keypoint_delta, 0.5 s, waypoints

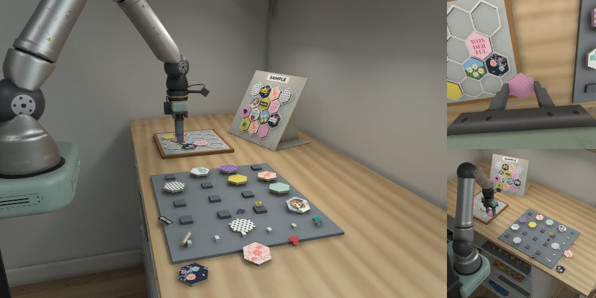R -144 336 1127, 0 100 -1, 23 -1 -97, 49. Camera 1230, 0 32 95, 100 0 0

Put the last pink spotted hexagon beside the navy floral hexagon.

R469530574500501495504501508
